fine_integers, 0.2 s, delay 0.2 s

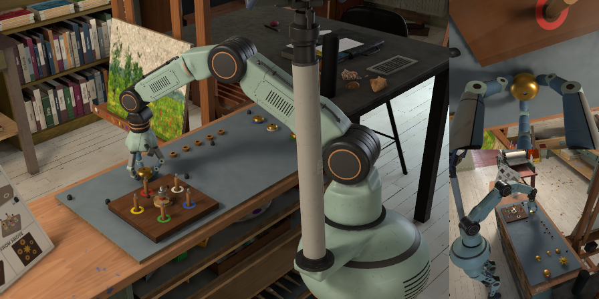R 581 213 939, 1 -1 -100, 73 68 0, 45, tips 0 -29 146, 26 16 146, -27 16 147. Base. Camera -737 1057 1877, 65 -58 -49, -68 -73 -3
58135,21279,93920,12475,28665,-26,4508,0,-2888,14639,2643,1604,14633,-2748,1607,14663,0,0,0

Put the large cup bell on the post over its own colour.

54458,24673,99429,12841,28575,-13,3036,0,-1968,14392,1570,970,14273,-1607,925,14290,0,0,0
